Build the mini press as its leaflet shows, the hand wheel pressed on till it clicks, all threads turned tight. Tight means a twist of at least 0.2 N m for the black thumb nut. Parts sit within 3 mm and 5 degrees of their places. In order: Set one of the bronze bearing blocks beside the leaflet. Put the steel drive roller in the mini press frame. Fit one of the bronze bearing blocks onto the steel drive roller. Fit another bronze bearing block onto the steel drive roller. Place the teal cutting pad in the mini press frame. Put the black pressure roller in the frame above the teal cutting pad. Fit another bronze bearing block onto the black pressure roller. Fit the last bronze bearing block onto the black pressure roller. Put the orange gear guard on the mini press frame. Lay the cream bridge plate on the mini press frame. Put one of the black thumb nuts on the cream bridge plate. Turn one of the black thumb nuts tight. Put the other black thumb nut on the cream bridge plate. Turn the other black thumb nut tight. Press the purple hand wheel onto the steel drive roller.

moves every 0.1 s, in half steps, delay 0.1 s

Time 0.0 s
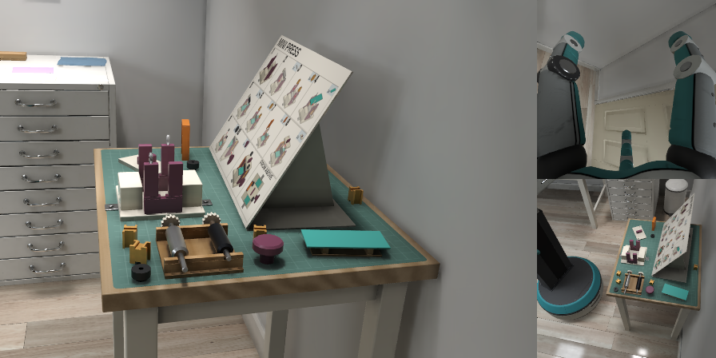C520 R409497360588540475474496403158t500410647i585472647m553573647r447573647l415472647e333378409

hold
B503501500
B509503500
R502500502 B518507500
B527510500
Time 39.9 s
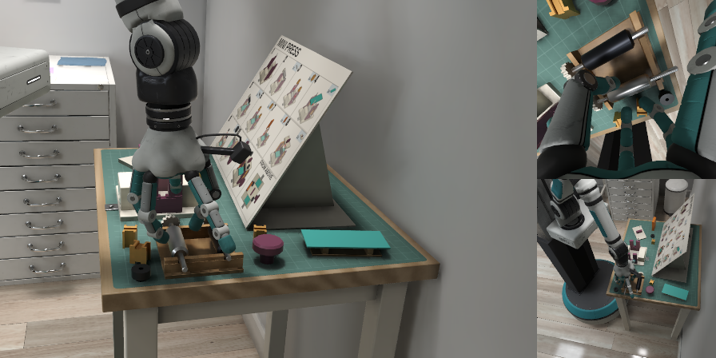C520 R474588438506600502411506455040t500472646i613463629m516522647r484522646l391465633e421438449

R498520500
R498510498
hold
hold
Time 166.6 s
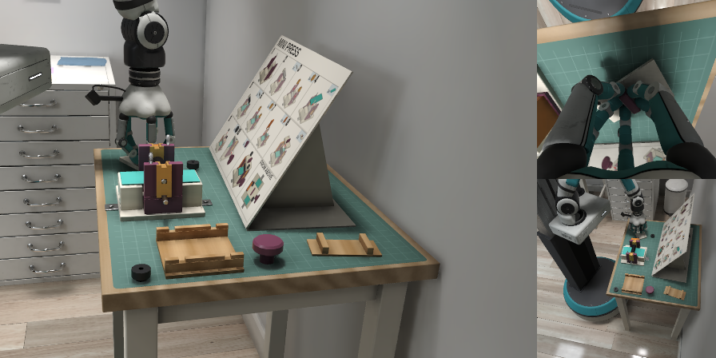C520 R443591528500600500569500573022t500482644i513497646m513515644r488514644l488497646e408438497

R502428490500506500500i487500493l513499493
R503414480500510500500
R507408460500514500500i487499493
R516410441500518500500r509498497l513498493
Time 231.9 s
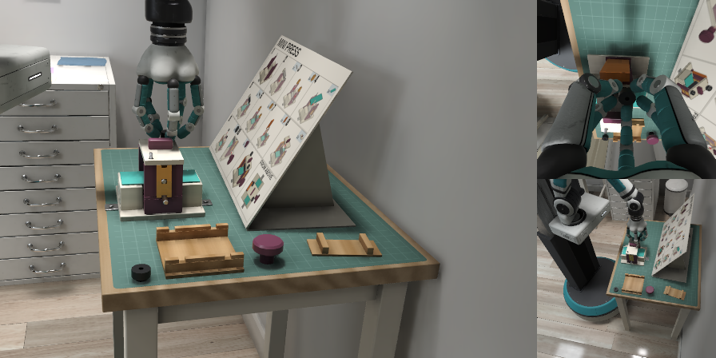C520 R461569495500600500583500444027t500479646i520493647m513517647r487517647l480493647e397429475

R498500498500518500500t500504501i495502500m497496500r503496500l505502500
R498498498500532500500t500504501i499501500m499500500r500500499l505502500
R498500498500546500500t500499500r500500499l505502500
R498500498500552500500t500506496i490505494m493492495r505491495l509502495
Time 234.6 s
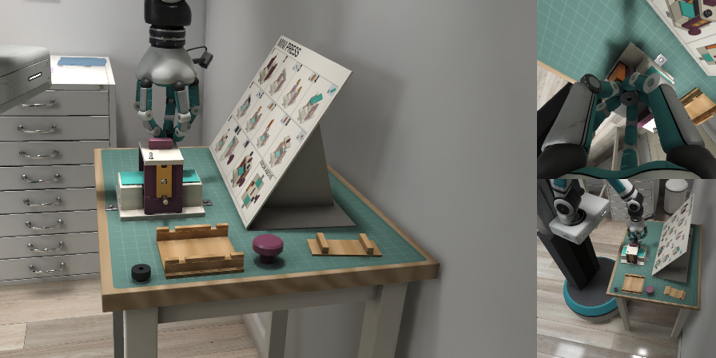C520 R460569495500600500501500400028t500480645i516484645m523511645r496520644l484495644e397429475

Rt500501500m500500501
Rm500499500r501500500
Rl501500500
R504496496
R506494496500500498500
R504494496
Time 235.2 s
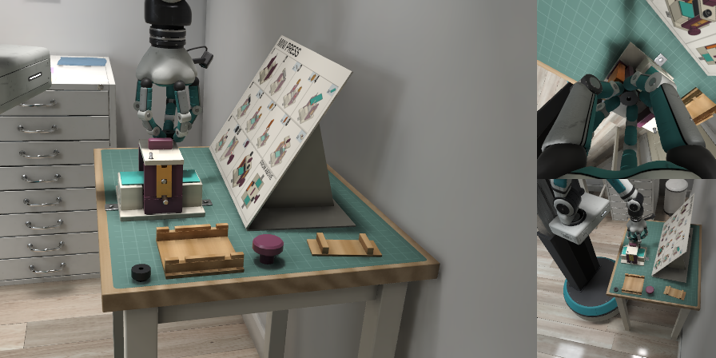C520 R461569495500600500501500400029t500480645i517484645m523512646r496521644l483494645e397429475

R500492498
R500494498l502501499
Rl503501499
hold
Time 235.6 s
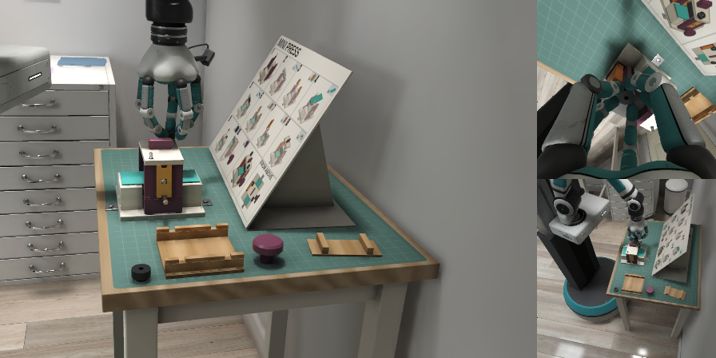C520 R461568495500600500501500400029t500480645i517484645m523512646r496521644l482494645e397429475

hold
R500476498t500499500i503501501m499502500r497501501l501501499
R500458494500496500500t500493501i508503501m498508501r492503502l494499500
R499460482500480500500t500492501i509505501m496509501r490502502l492498500
R497474468500464500500t500494501m496508501r491502502l492497502
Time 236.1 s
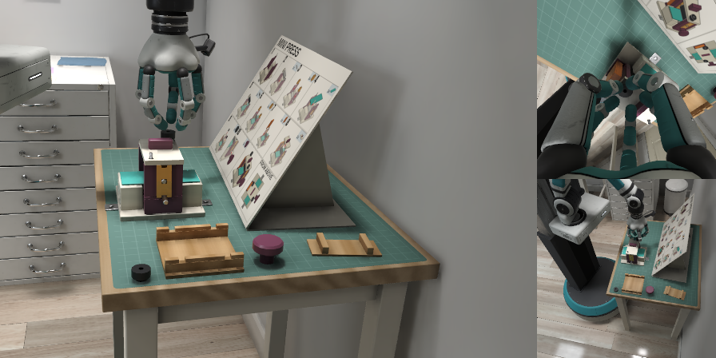C520 R461562493501600500507500400035t500475646i523487646m521518646r490522645l479494645e392427473

R500484456500458500500i504503500m496505500l495498501
R500490448500458500500i502502500l497499501
R500492442498458500500r498500500
R500494440498460500500
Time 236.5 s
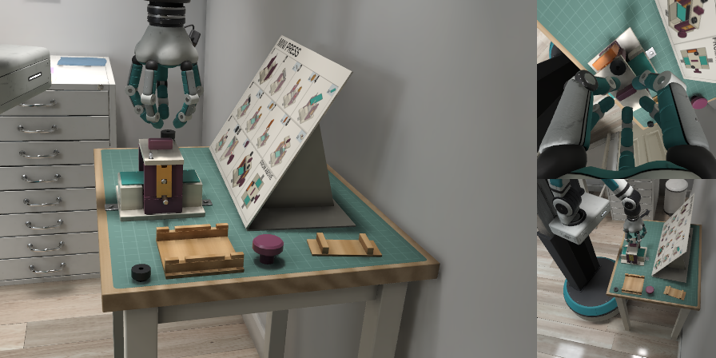C520 R462559482501600500538500408039t500472646i526491646m517522646r484523646l474492646e388427470

R502498440500462500500
R502500438500462500500
R500500436498462500500
R500502436498462500500
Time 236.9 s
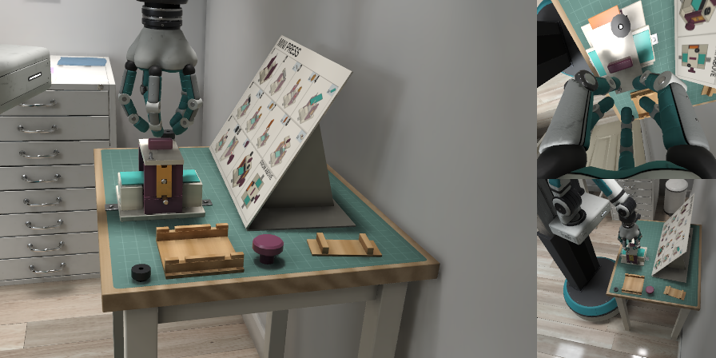C520 R462559469500600500563500422040t500472646i527491646m517522646r483523646l474492646e388427468

R500504438498462500500
R502506436500462500500
R502506436500462500500
R500508436498462500500
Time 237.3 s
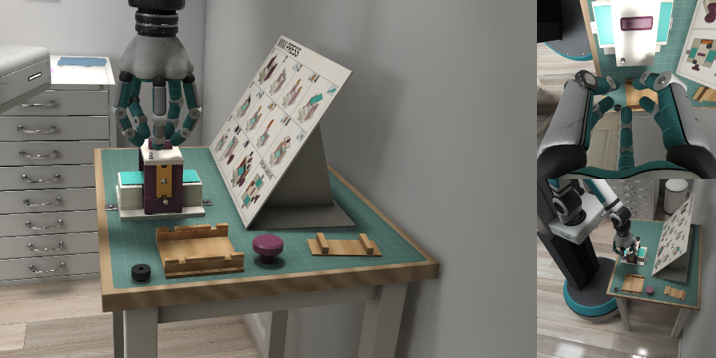C520 R463561456500600501582500443040t500472646i527491646m517522646r483523646l474492646e391427465

R500512436498462500500
R500514434498462500500
R500516434498460500500
R500518436498460500500
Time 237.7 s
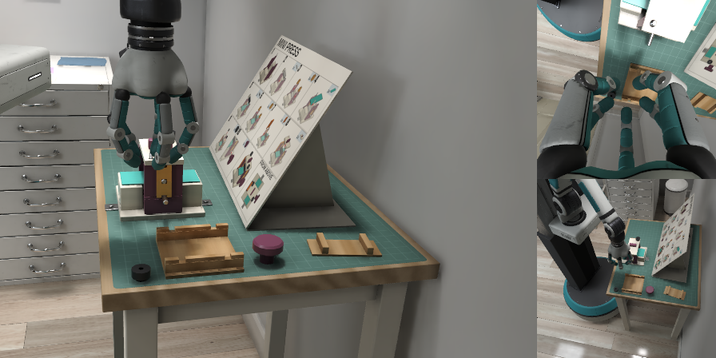C520 R464564442500600500595500470040t500472646i527491646m517522646r483523646l474492646e396428462

R502522438500460500500
R502528438500460500500
R500536440498458500500
R500542442498458498500
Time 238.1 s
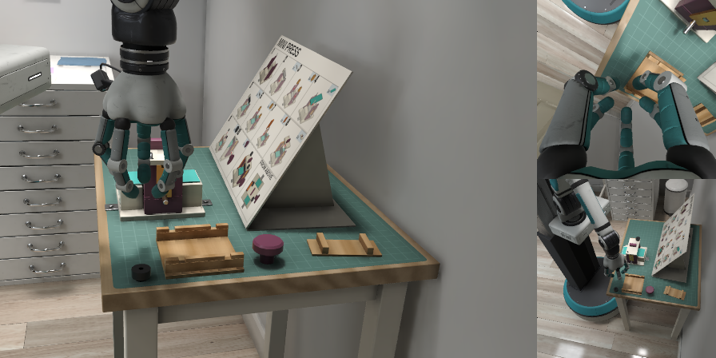C520 R465570428500600500600500500040t500472646i527491646m517522646r483523646l474492646e403431455

R500550452498460498500
R499556464498464500500
R499554480500474500500
R498544492500484500500
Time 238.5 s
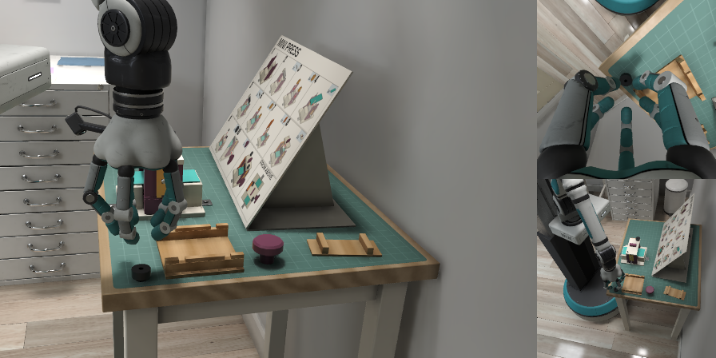C520 R465582420500600501597500526040t500472646i527491646m517522646r483523646l474492646e413437448

R498524498
hold
hold
hold
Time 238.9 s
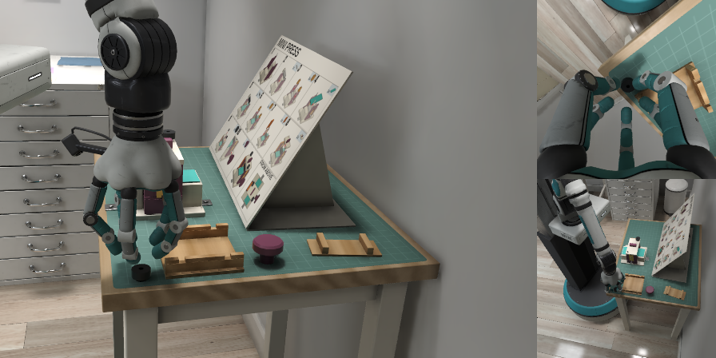C520 R465585420500600500596500529040t500472646i527491646m517522646r483523646l474492646e415438446

hold
R498498502
hold
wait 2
R500514502
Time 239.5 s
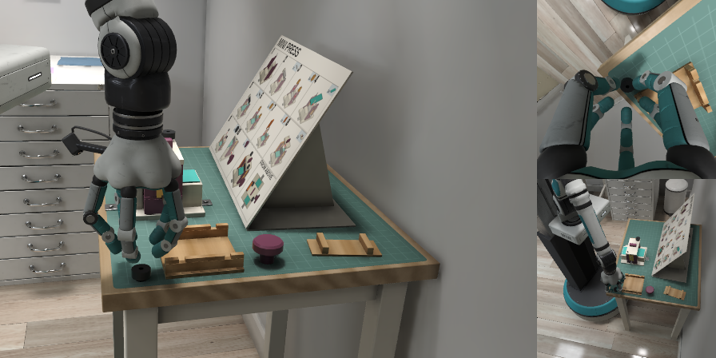C520 R465585420500600500596500529040t500472646i527491646m517522646r483523646l474492646e415438447

R502528502
R502534500
R500534500
R498528500
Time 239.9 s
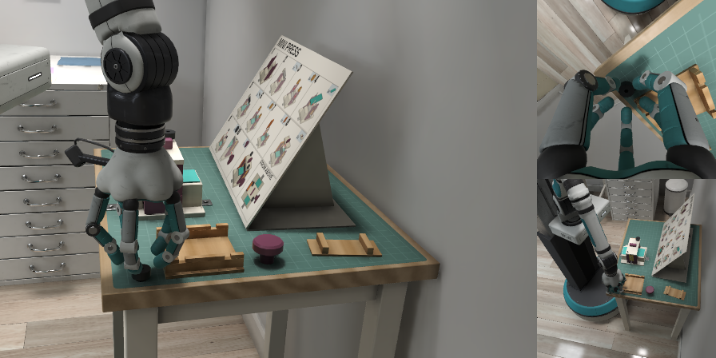C520 R466591420500600500596500529040t500472646i527491646m517522646r483523646l474492646e420442444

R498520500
R498510500
hold
hold
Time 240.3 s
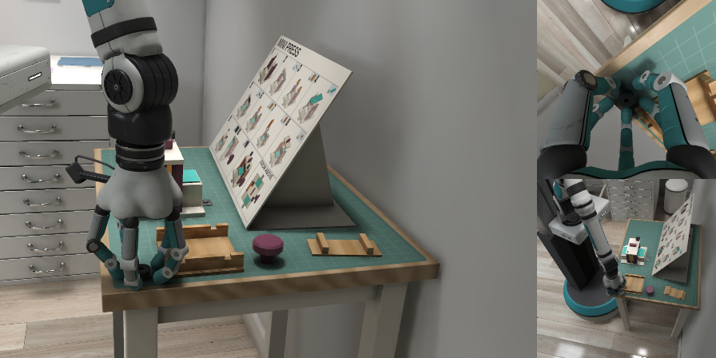C520 R466595421500600500596500529040t500472646i527491646m517522646r483523646l474492646e422444443

Rt500501500i499501500m499499500r501499500l501500500
Rt500504500i496502500m497497500r502497500l504501500
hold
Rt500504500i496501500m497496500r502497500l504501500
Rt500504500i496501500m497496500r503496500l504501500
Rt500504500i496501500m497496500l504501500
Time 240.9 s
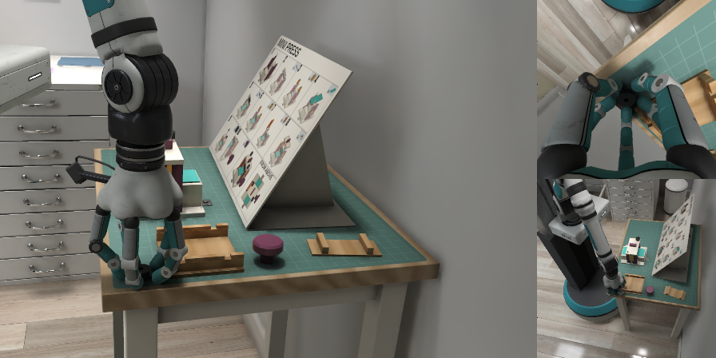C520 R466595421500600500596500529032t500477646i523493646m514519646r486520646l477493646e422444443

Rt500504500i496501500m497496500r503496500l504501500
Rt500504500i495502500m497496500r503496500l505502500
Rt500504500i495502500m497496500r503496500
Rt500499500i495502500m500500499r500500499l505502500
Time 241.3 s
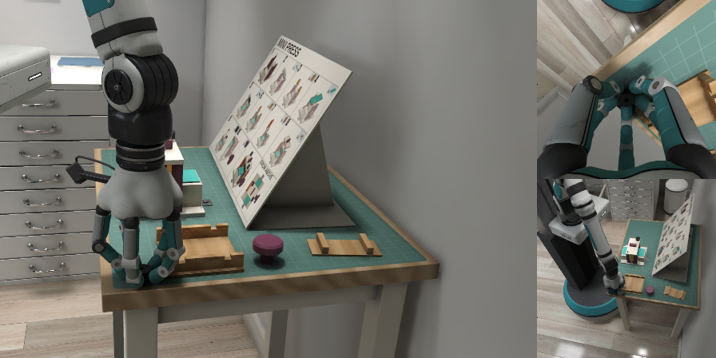C520 R466595421500600500596500529023t500481647i518494647m511516647r488516647l482494647e422443443

R498500500t500502499i497501498m498496498r502497498l503501498
Rt500507497i492503495m494492495r506492495l509503495
Rt500511495i487504492m491487492r509487493l514504492
Rt500511494i486505491m490486491r510487491l515505491
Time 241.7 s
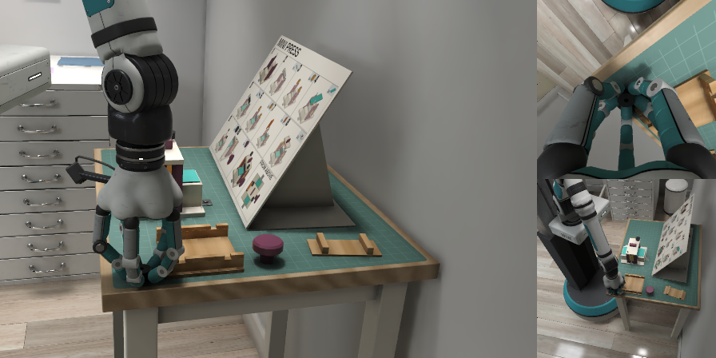C520 R466595421500600500596500529021t500482647i516494646m510515647r489515646l483494647e422444443

Rr509487492
Ri487505492m491487492r508487492l515505491
hold
hold
R498478500
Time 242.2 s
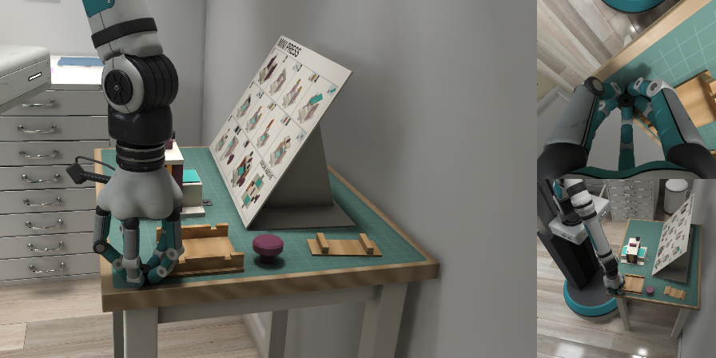C520 R466595421500600500596500529020t500482646i516494646m510514646r490515646l483495646e422444443

R498456500500496500500
R498436504500484498500
R496426512500470500500
R493422528500454500500
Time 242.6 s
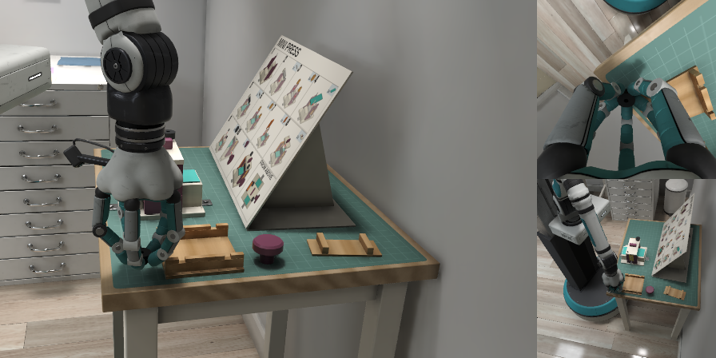C520 R466585421501600500593499537020t500482646i516494646m510514646r490515646l483495646e413437448

R493428542500440500500
R492440556500432500500
R492450562500430500500
R490460566500428502500
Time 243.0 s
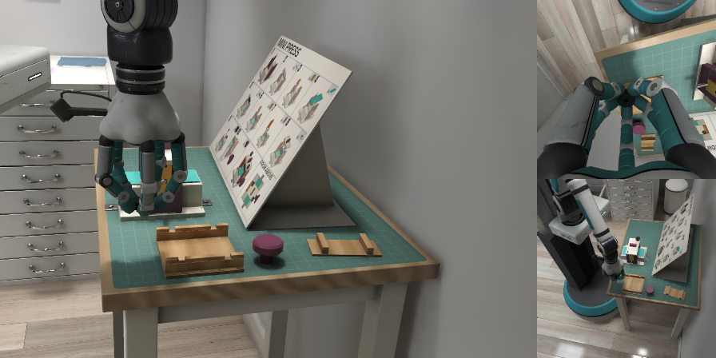C520 R464571431501600500567500574020t500482646i516494646m510514646r490515646l483495646e401430457

R490466568500428502500i488506493r507486492
R490474570502426500500
R490478570502426500500
R490484570500426500500
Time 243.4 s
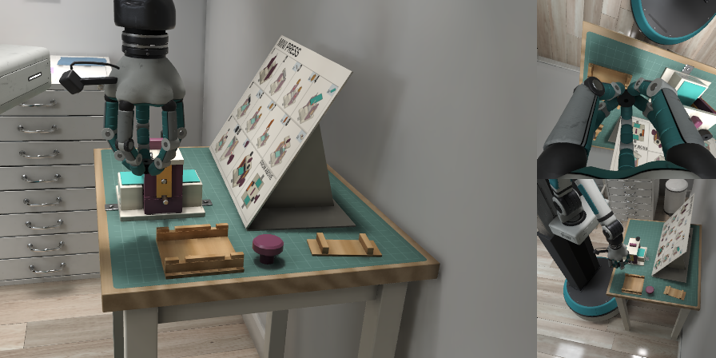C520 R462564446500600500518500598020t500482646i516495646m510514646r489515646l483494646e393427464

R490488570500426500500
R492490566502426500500
R490494562502426500500
R492498552502428500500
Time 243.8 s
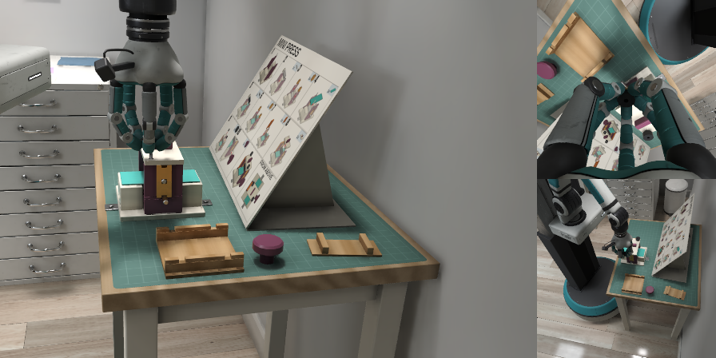C520 R460562461500600499463501593020t500482646i516495646m510514646r489515646l483494646e388426467

R493502540502436500500
R495510522502458500500
R498516506500480500500
R500512500500492500500
